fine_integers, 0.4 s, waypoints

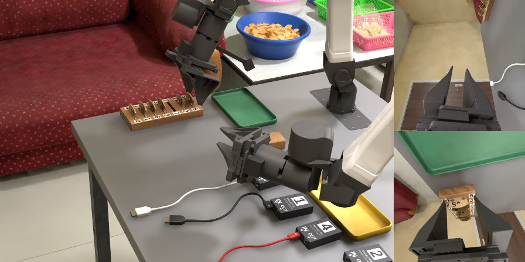R 401 -402 42, 46 4 -89, -8 100 0, 62. L 467 -75 134, 64 -77 3, 22 14 -97, 28. Camera 890 871 797, -31 -79 -53, -94 35 2
40064,-40198,4162,-1007,26658,265,6216,46671,-7451,13407,-3879,17781,-16741,2827

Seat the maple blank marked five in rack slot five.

37275,-39680,11027,-1007,26658,265,6208,46665,-7475,13413,-3835,17784,-16807,2827
